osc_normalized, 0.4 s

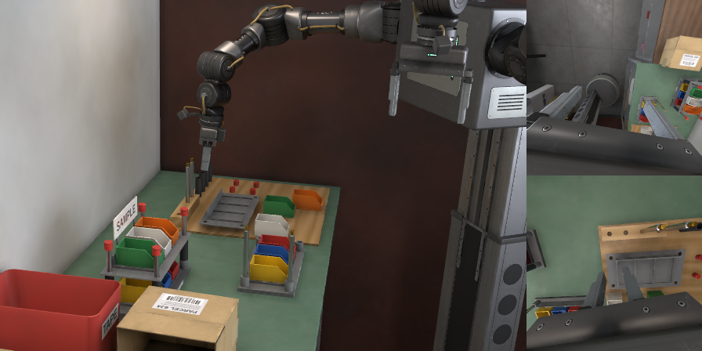R 557 -450 198, 10 -4 -99, -36 -93 0, 30. L 400 369 546, 0 0 -100, 76 -65 0, 110. Base. Camera 1140 1410 840, -36 -87 -33, -93 37 4

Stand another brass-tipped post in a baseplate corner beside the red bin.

[0.087, -0.522, -0.026, 0.002, 0.000, -0.193, 0.45, 0.000, 0.000, 0.000, 0.000, 0.000, 0.000, -1.00, 0.000, 0.000, 0.000]
